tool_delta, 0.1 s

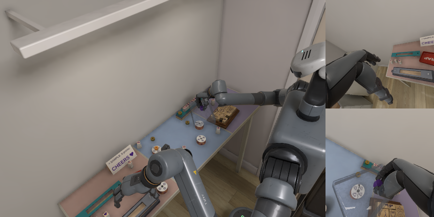R 162 929 1061, -1 100 0, -56 -1 83, 16, tips 17 29 123, 25 63 124, 6 61 124, -14 43 56. L -139 715 394, 0 100 0, 100 0 -5, 96, tips 17 13 122, 29 -106 123, 6 -107 125, -18 -107 121. Base. Camera 1077, -5 66 75, 100 8 0

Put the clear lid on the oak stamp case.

R469493499500499518485t503524491i499487495m500489494r500499500 L500500500 B500500500
